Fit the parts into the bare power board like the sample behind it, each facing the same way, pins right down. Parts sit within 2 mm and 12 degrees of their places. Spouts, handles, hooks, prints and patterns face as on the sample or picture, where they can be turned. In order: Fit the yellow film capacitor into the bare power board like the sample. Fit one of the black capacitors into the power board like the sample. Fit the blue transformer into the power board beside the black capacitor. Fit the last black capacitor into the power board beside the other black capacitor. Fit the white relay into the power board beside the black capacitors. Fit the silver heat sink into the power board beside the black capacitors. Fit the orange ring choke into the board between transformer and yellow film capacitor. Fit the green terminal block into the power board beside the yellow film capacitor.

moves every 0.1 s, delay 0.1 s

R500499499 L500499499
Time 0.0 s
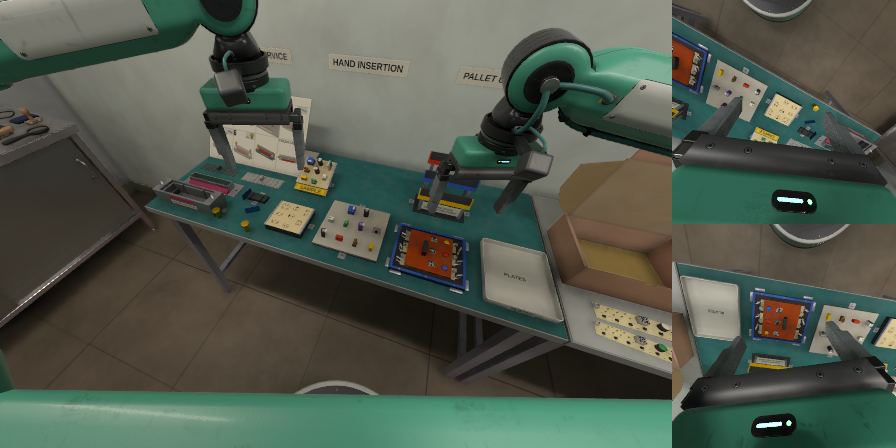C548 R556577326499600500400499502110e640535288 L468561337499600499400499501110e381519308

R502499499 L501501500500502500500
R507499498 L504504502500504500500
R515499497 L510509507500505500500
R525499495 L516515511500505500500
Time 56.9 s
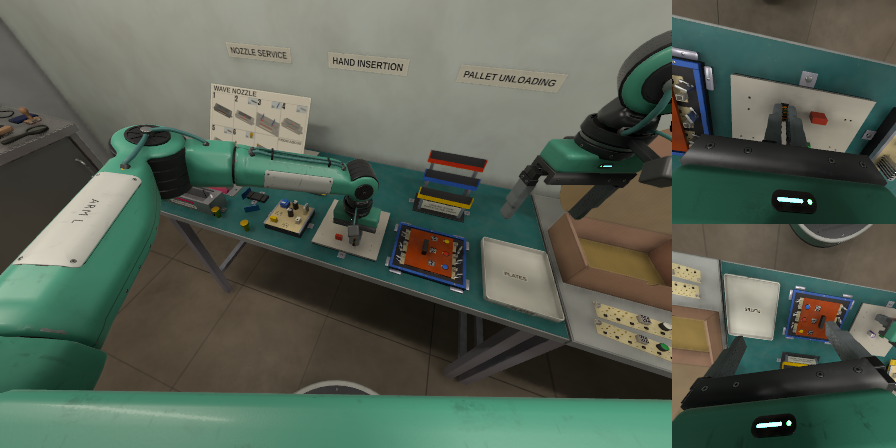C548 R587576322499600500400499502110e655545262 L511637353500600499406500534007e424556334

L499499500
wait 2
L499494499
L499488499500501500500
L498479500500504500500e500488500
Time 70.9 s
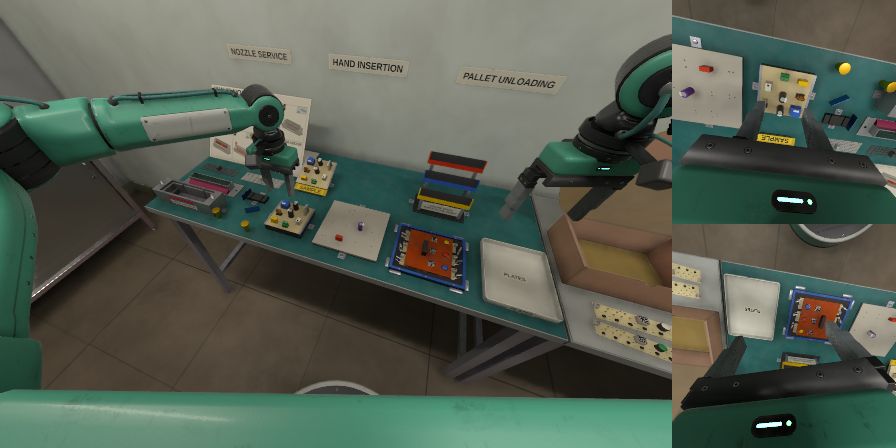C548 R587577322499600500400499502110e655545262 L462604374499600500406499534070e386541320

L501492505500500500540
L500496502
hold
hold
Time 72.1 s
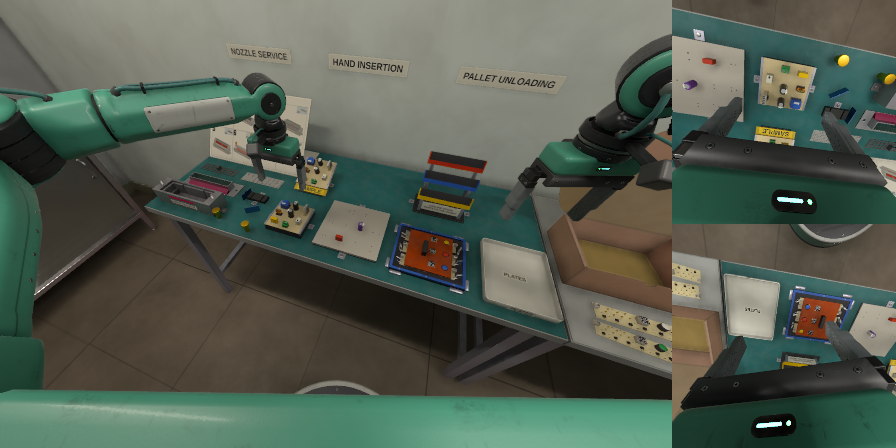C548 R587577322499600500400499502110e655545262 L462602375499600500406499534110e387540320

done
